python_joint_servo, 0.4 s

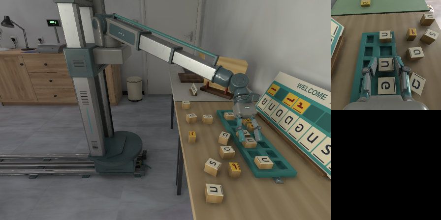R joints 39 76 201 204 129 51 75, 700 -707 52, 0 -78 -63, -100 0 0, 47. Torso joints 695. Base. Camera 372 -1203 421, 3 89 -46, 100 -3 1
arm.servo_j([0.684, 1.327, 0.201, 0.204, 2.256, 0.891, 1.316])
arm.gripper.move(0.047)
torso.move(0.695)
base.move(0.000, 0.000, 0.000)

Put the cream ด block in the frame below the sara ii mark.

arm.servo_j([0.740, 1.374, 0.190, 0.193, 2.419, 0.901, 1.138])
arm.gripper.move(0.056)
